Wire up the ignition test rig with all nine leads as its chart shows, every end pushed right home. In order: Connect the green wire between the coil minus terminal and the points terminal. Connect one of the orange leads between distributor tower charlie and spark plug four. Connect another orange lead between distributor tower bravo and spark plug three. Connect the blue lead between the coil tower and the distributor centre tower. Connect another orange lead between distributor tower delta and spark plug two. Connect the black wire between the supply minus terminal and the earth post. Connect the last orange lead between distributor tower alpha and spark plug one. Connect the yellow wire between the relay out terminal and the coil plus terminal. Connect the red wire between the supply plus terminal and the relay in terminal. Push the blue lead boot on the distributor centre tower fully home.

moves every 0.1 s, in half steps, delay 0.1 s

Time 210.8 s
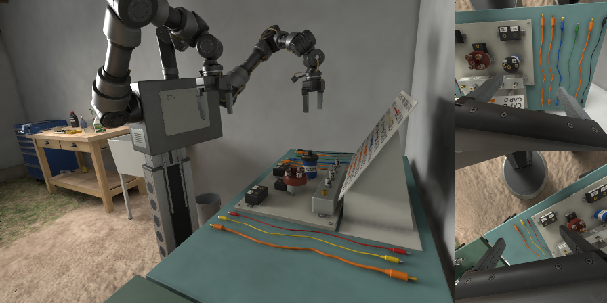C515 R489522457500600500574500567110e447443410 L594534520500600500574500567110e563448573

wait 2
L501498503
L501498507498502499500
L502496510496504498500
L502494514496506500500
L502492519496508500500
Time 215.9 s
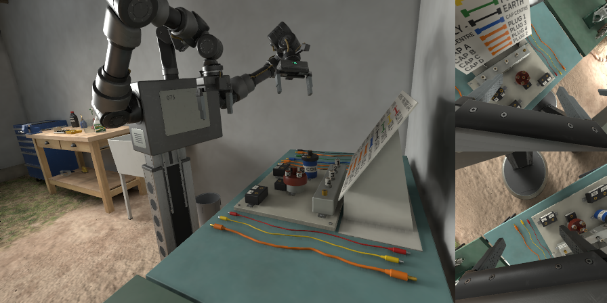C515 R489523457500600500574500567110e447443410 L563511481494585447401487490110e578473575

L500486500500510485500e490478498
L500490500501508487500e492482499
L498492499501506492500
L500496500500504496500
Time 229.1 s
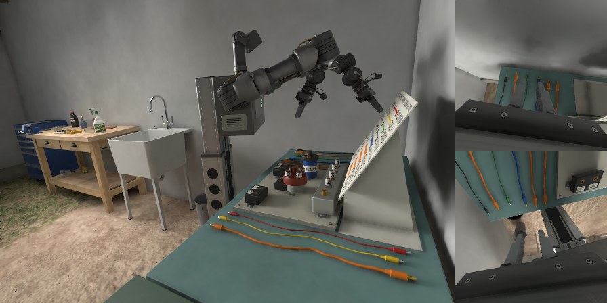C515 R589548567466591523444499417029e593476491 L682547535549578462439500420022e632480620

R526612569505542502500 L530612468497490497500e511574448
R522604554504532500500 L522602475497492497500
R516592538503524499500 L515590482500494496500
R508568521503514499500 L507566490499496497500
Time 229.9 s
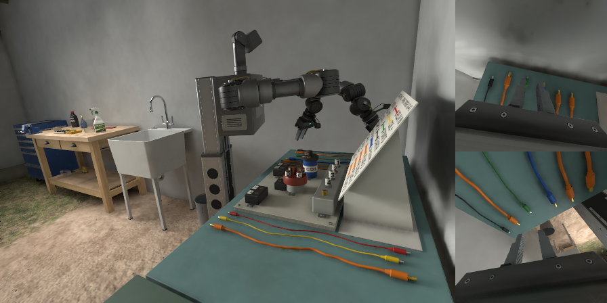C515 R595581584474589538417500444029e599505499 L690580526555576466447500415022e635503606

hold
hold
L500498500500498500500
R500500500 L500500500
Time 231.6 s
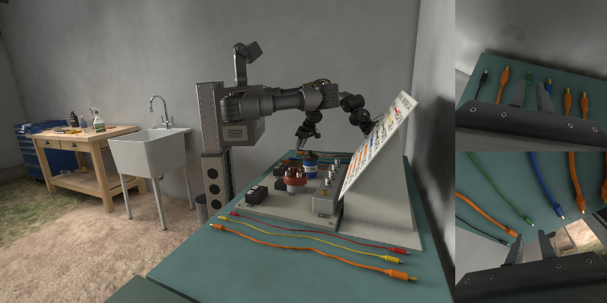C515 R595594584475589538417500444029e599519499 L690593526555576466448500415022e635516605

R499536511531500523500 L526534487495502491500
R501544507537500526500 L531546485495502491500
R502540505530500520500 L528544486495500491500
R500534504518500513500 L514538493
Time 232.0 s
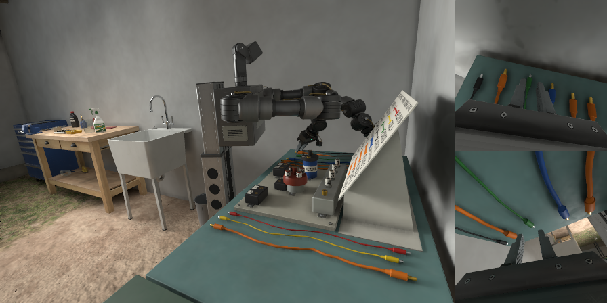C515 R596600586464578551418500443029e598531493 L694599525558573464447500415022e635521604

R498528505508500506500 L503530497
R497520503 L500522500
R499514502500500500471 L500516500498500499478
R501508498
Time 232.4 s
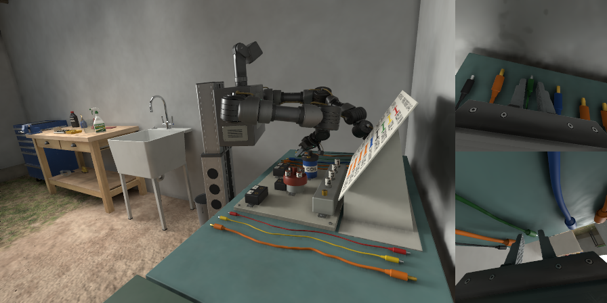C515 R595606587460571558418499443029e597539491 L696605524560571463447500415022e634527602

R500504500500502500500
hold
hold
hold
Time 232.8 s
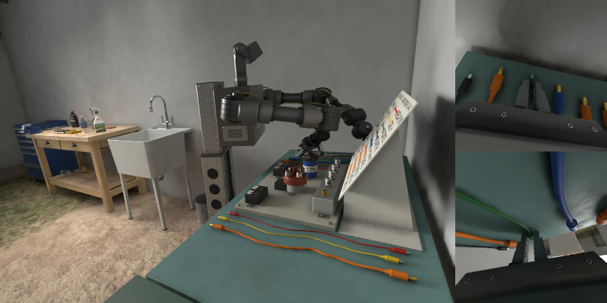C515 R596606587460571558417500444011e597539491 L696606523560570462447500415010e634528602

hold
hold
R491476481490490493500 L488470517508498510500
R484446462481482485500 L475436535514496522500
R479424451473474477500 L462410549517494530500
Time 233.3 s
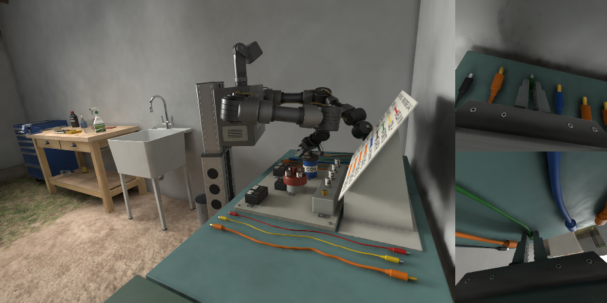C515 R595605585460572556418499442010e597538491 L695605525559572464448500415010e635526602

R474426442469470472500 L449412558520494533500e497406512
R475428434468466470500 L441414567522494539500e493410515
R478432428468464468500e489368519 L434420578523492541500e490418517
R481434432469462466500 L428424581523492541500
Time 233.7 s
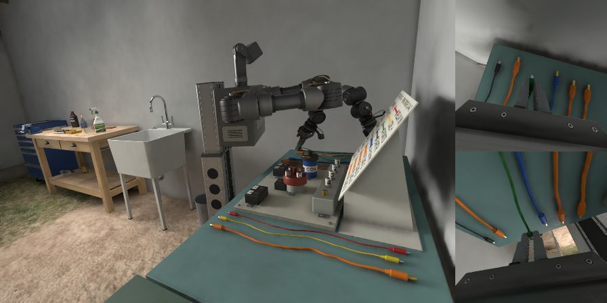C515 R591590574467588533431501427010e598515492 L686587536542587476451500413010e634508607

R483434435473460463500 L423424586523492541500e484420521
R486434443475460462500 L417428590521492540500e476406524
R492436450478462461500 L415430591519492540500e470402528
R500440461482462461500 L410434591520494538500e467410533
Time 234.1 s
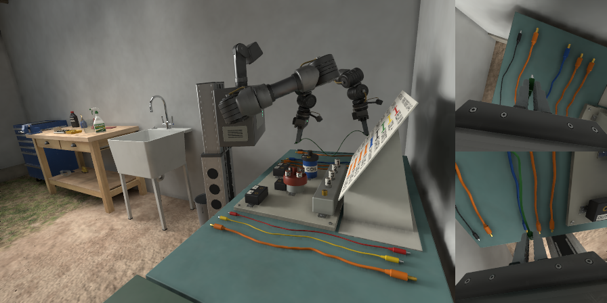C515 R588577561485599509454501411010e594490495 L671573553517598491456499410010e631492612

R505442469486460463500 L408438592518494539500e466422535
R510444483490460465500 L405442593518494539500e464426541
R514448493492462464500e454426519 L403446592517494536500e467440544
R520452505494460464500e449426521 L401452591515494535500e469448549
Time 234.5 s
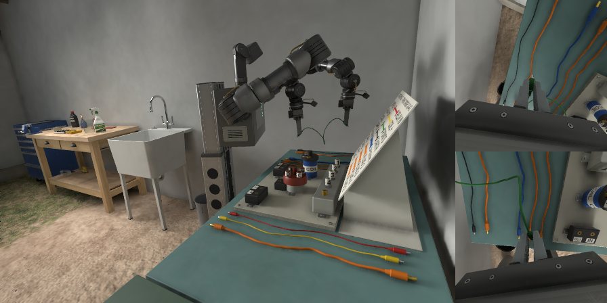C515 R588565554511599499480501402010e585473499 L652560571492600503460499408010e625475620

R522454514498460466500e456440515 L399458592515494535500e468454551
R523456526502458466500 L397462591515494535500e472464556
R526460534504458467500 L397466587513494534500e470468557
R529466542506456468500 L396472584513494534500e470474557
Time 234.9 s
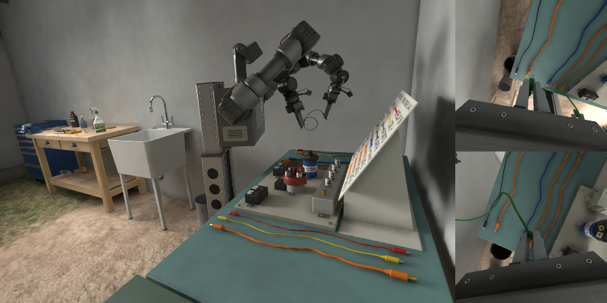C515 R593555557536593504509501400010e577461502 L631552590469594512464499407010e618466632

R529468553510454469500 L394478583513494534500e474484561
R525472560512452468500 L397484581514496533500
R524478564513452471500 L404488575512496532500
R518484561513454475500 L416490563509496528500
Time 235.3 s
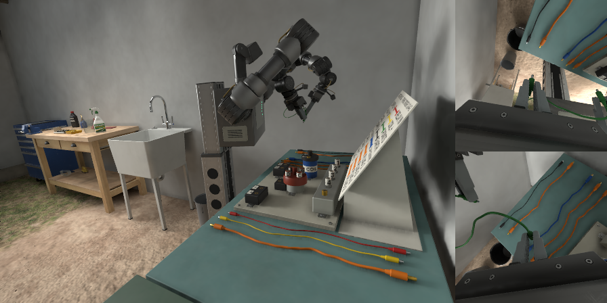C515 R598549567551583523541500409010e576460501 L610547607448584517468500405010e613463645

R512488551513460482500 L431492550508496526500
R506492536510472487500 L451494535507498519500
R503496521509482491500 L469496519504498511500
R499498511 L485498509502500505500
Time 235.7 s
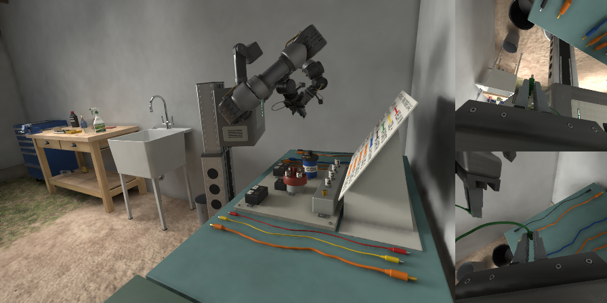C515 R601546578553573544565500424010e582467496 L596546617434572520470500404010e612466654

hold
hold
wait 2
B500500499
R500500500 B500500496
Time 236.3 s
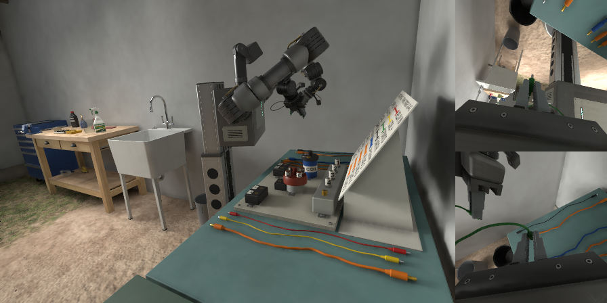C515 R601546579552570548567500426010e583469495 L594546618432571521470500404010e612466655

B500500489
R500500500500498500500 B500500481
R499500497 B500500472
R500500496 B500500464
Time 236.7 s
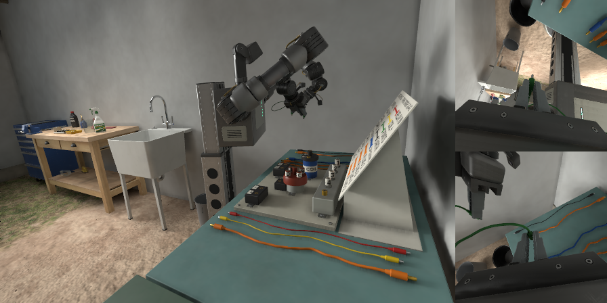C515 R601546577554571546566500424010e581469492 L596546616433571523468500405010e614466652

B500500457
B500500451
R500500500500502500500 B500500445
L499500497 B500500440
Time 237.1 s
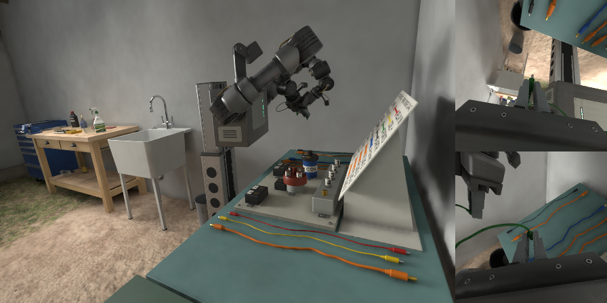C515 R602546565559570540556500417010e571469483 L601546604436571531456500410010e624466638

R499498497 B500500433
B500500428
L499498497 B500500424
R498500499 B500500421
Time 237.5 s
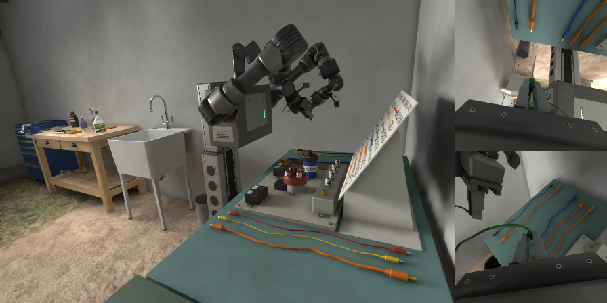C515 R600546546566571527538500408010e554469472 L607546585443571542440500420010e636466614

B500500419
B500500416
B500500415
B500500416
